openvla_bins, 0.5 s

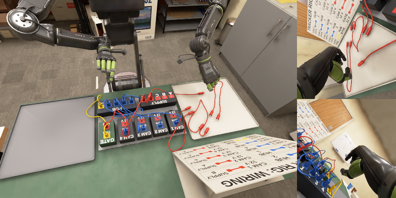R -164 -81 594, 1 100 -6, 43 -6 -90, 19, tips 15 23 124, 15 70 125, 6 44 75, -10 40 66, -22 39 59. L 309 -70 733, 38 44 81, -22 -81 54, 13, tips 17 -27 107, 17 -67 108, 7 -43 74, -10 -40 65, -21 -39 59. Base. Camera 625, 5 -56 -82

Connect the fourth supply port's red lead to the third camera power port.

128 128 128 128 128 128 50 128 128 128 128 128 128 128 128 128 128 128 128 128 128 128 125 140 147 137 166 100 35 128 128 128 128 128 128 128 128 128 128 128 128 128 128 128 128 128 128
